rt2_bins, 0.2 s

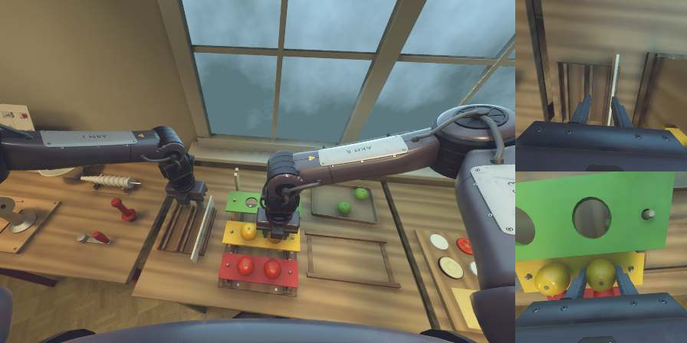R 377 -53 137, 0 0 -100, -11 -99 0, 48. L 488 219 121, 0 0 -100, -13 -99 0, 36. Base. Head 0 50. Camera 134 1 730, 64 0 -77, 0 -100 0

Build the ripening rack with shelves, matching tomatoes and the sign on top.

0 128 128 129 128 128 128 106 128 128 128 128 128 128 172 128 128 128 128 128
